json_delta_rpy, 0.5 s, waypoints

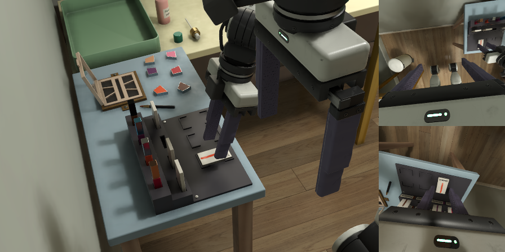R 438 -305 46, 28 -1 -96, -2 100 -2, 47. L 440 -18 311, 0 0 -100, 0 -100 0, 128. Base. Camera 652 300 691, -19 -71 -68, -94 34 -9

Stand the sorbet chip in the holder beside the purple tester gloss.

{"right": {"position": {"x": -0.3, "y": -0.5, "z": -0.9}, "rotation": {"roll": 1.1, "pitch": 1.0, "yaw": -3.5}}, "left": {"position": {"x": -0.1, "y": 0.1, "z": -0.1}}, "base": {"forward": -0.1, "left": 0.0, "turn_left": 0.0}}
